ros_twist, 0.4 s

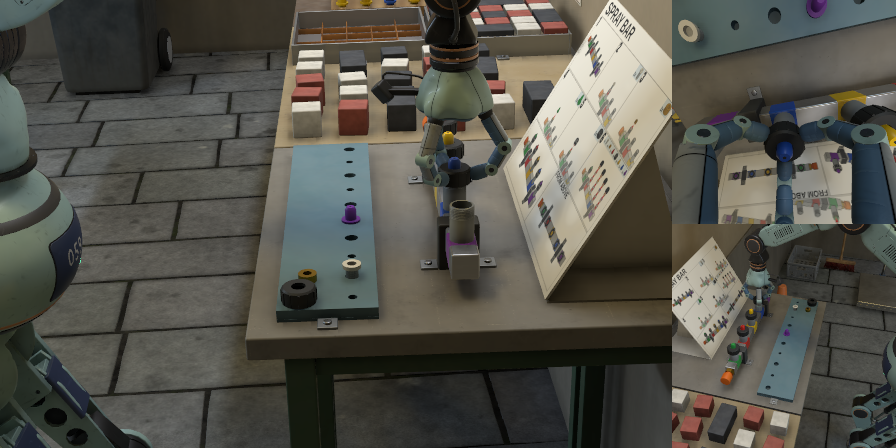R 591 -83 101, 0 0 -100, 66 75 0, 36, tips 0 -26 132, 23 13 132, -22 14 132. Base. Camera 447 -1407 647, -1 91 -41, 100 -1 -4

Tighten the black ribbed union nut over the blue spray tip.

twist: {linear: {x: 0.000, y: 0.000, z: -0.001}, angular: {x: 0.01, y: 0.01, z: -2.08}}
gripper: {position: 0.021}
thumb: {thumb_x: 0.000, thumb_y: 0.000, thumb_z: 0.000}
index: {index_x: 0.000, index_y: 0.000, index_z: 0.000}
middle: {middle_x: 0.000, middle_y: 0.000, middle_z: 0.000}
cmd_vel: {linear: {x: 0.000, y: 0.000}, angular: {z: 0.000}}
